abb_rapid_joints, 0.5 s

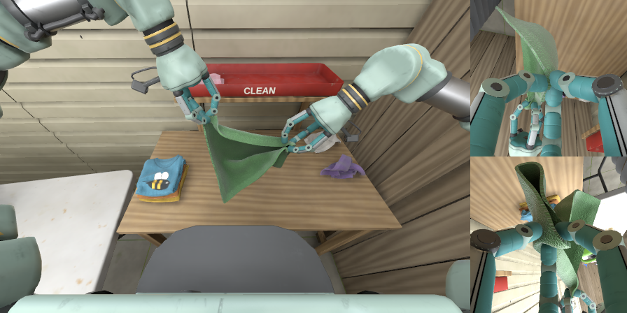R joints 97 58 -80 116 -85 83 80, 423 -154 339, 0 61 -80, -70 57 43, 14, tips 0 -16 146, 13 7 146, -13 8 146. L joints 116 33 -85 105 -92 103 85, 428 69 418, 0 -30 -95, 74 64 -20, 0, tips 0 8 142, 3 -6 141, -8 2 140. Torso joints 367. Base. Head 0 48. Camera 105 -1 640, 67 0 -75, 0 -100 0
T_ROB_R: MoveAbsJ [97.0,58.5,-79.9,116.3,-84.6,83.4,79.9], vmax, fine, tool0;
T_ROB_R: g_MoveTo 14.5;
T_ROB_R: Set_thumb [0.0,-16.0,146.0];
T_ROB_R: Set_index [12.9,7.1,145.8];
T_ROB_R: Set_middle [-12.9,7.5,145.7];
T_ROB_L: MoveAbsJ [115.8,33.5,-85.2,104.7,-91.6,103.2,85.2], vmax, fine, tool0;
T_ROB_L: g_MoveTo 0.0;
T_ROB_L: Set_thumb [0.0,8.3,142.4];
T_ROB_L: Set_index [2.9,-5.9,141.2];
T_ROB_L: Set_middle [-7.6,2.2,140.5];
Set_torso [367.4];
Set_base [0.0,0.0,0.0];
Set_head [0.0,48.0];

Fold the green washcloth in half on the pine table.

T_ROB_R: MoveAbsJ [92.6,61.1,-78.2,116.0,-80.6,78.8,78.1], vmax, fine, tool0;
T_ROB_R: g_MoveTo 35.1;
T_ROB_R: Set_thumb [0.0,-26.0,146.7];
T_ROB_R: Set_index [22.9,12.8,146.7];
T_ROB_R: Set_middle [-22.9,13.2,146.6];
T_ROB_L: MoveAbsJ [118.6,30.8,-86.2,101.1,-91.6,106.5,85.0], vmax, fine, tool0;
T_ROB_L: g_MoveTo 28.1;
T_ROB_L: Set_thumb [0.0,-14.8,126.0];
T_ROB_L: Set_index [-23.3,12.9,114.2];
T_ROB_L: Set_middle [22.1,12.2,115.3];
Set_base [0.0,0.3,0.0];
